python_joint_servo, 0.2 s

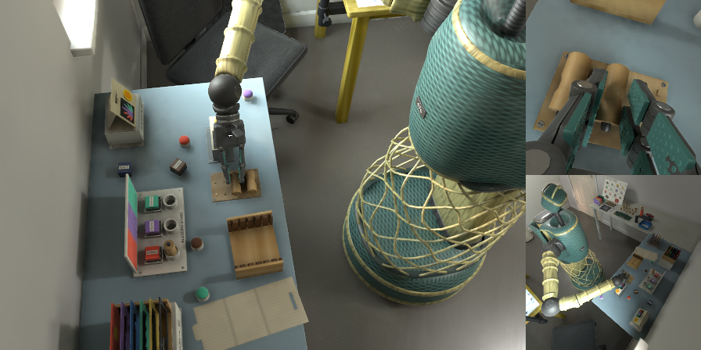R joints 98 40 73 108 112 40 -32, 715 35 39, 3 65 -76, 100 -6 0, 24. Torso joints 537. Camera 763 769 1240, -9 -51 -85, -98 18 -1
arm.servo_j([1.703, 0.696, 1.266, 1.880, 1.960, 0.690, -0.550])
arm.gripper.move(0.024)
torso.move(0.537)

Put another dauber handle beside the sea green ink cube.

arm.servo_j([1.705, 0.697, 1.266, 1.881, 1.961, 0.692, -0.549])
arm.gripper.move(0.019)
